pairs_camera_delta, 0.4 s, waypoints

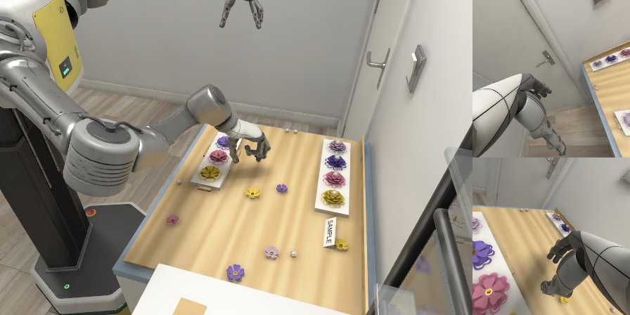R 32 -2 978, 0 77 64, 97 -14 17, 49, tips 13 18 134, 26 84 135, 7 83 135, -11 44 71. L 14 -448 1117, -1 77 64, -100 4 -8, 104, tips 9 10 133, 25 -112 135, 6 -113 135, -11 -113 131. Base. Camera 702, 1 -77 -64

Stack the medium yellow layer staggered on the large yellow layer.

R: position x=+15 y=+61 z=-50 rotation rx=-0.4 ry=+1.9 rz=+1.6 grip=+1 thumb thumb_x=+0 thumb_y=+0 thumb_z=+0 index index_x=+0 index_y=+0 index_z=+0 middle middle_x=+0 middle_y=+0 middle_z=+0 ring ring_x=+0 ring_y=+0 ring_z=+0 | L: position x=+0 y=+0 z=+0 | base forward=+0 left=+0 turn_left=+0.0
